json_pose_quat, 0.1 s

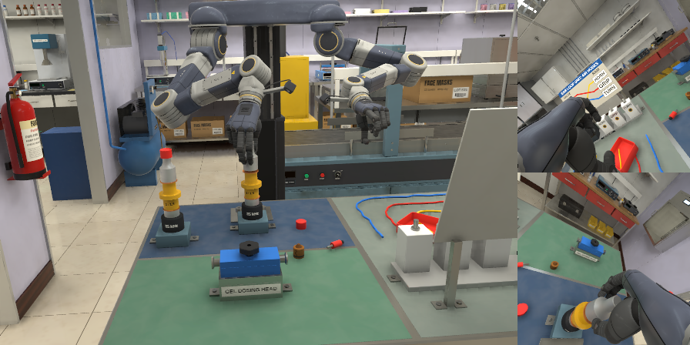R 536 -133 200, 0 0 -100, 91 -42 0, 33, tips 14 23 124, 23 71 125, 6 71 125, -10 43 56, -22 42 51. L 500 209 213, 52 0 -85, -85 0 -52, 34, tips 16 -13 109, 15 -81 110, 6 -44 74, -9 -40 66, -21 -39 59. Base. Camera 1572 -254 488, -94 13 -30, 14 99 -3
{"right": {"position": [0.536, -0.133, 0.200], "rotation": [0.000, 0.844, 0.536, 0.000], "gripper": 0.033, "thumb": [0.014, 0.023, 0.124], "index": [0.023, 0.071, 0.125], "middle": [0.006, 0.071, 0.125], "ring": [-0.010, 0.043, 0.056], "little": [-0.022, 0.042, 0.051]}, "left": {"position": [0.500, 0.209, 0.213], "rotation": [0.192, -0.682, 0.680, -0.189], "gripper": 0.034, "thumb": [0.016, -0.013, 0.109], "index": [0.015, -0.081, 0.110], "middle": [0.006, -0.044, 0.074], "ring": [-0.009, -0.040, 0.066], "little": [-0.021, -0.039, 0.059]}, "base": [0.000, 0.000, 0.000]}

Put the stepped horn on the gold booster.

{"right": {"position": [0.536, -0.134, 0.200], "rotation": [0.000, 0.824, 0.567, 0.000], "gripper": 0.038, "thumb": [0.015, 0.021, 0.124], "index": [0.023, 0.075, 0.125], "middle": [0.006, 0.074, 0.125], "little": [-0.021, 0.042, 0.051]}, "left": {"thumb": [0.015, -0.013, 0.109], "index": [0.015, -0.081, 0.111], "ring": [-0.010, -0.040, 0.065]}}
